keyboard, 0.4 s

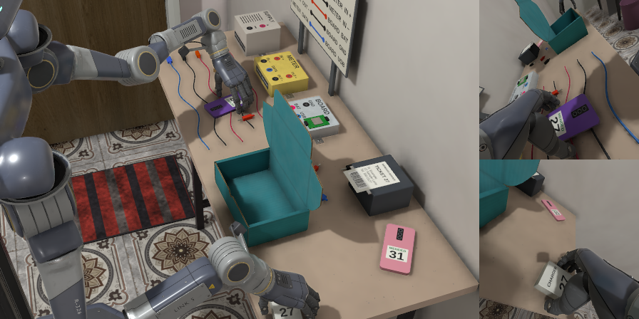R 93 1094 733, 0 100 4, 99 -1 16, 71, tips 15 4 125, 21 89 126, 4 90 125, -12 90 122, -27 92 108. L -32 1104 1448, 3 100 1, -62 1 78, 85, tips 15 3 124, 21 -96 125, 4 -96 125, -12 -97 122, -28 -97 106. Base. Camera 1118, 0 68 73, 100 0 0

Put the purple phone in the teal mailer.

R> f3 w1 x1 thumb 0 3 0 index 0 -2 0 middle 0 -3 0 ring 0 -2 0 little 0 -3 1 L> f2 x2 thumb 0 -3 0 index 0 2 0 middle 0 3 0 ring 0 2 0 little 0 1 0
